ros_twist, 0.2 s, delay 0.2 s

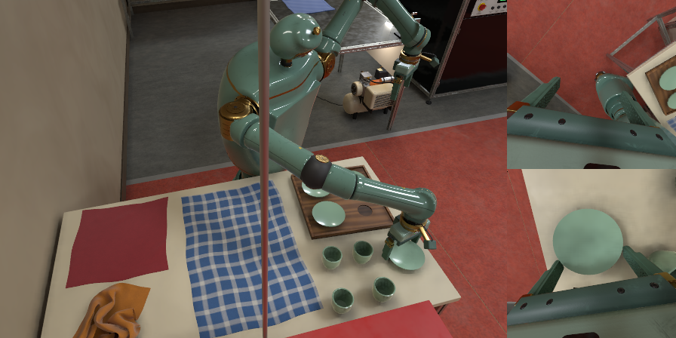R 665 -138 823, 0 1 -100, -38 -92 -1, 110. L 390 373 1031, 1 0 -100, 0 -100 0, 110. Base. Camera 734 -900 1774, -47 55 -69, 77 64 -2

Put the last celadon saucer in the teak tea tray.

right_twist: {linear: {x: 0.015, y: -0.007, z: 0.003}, angular: {x: 0.00, y: 0.00, z: 0.00}}
right_gripper: {position: 0.110}
left_twist: {linear: {x: 0.000, y: 0.000, z: 0.000}, angular: {x: 0.00, y: 0.00, z: 0.00}}
left_gripper: {position: 0.110}
cmd_vel: {linear: {x: 0.000, y: 0.000}, angular: {z: 0.00}}
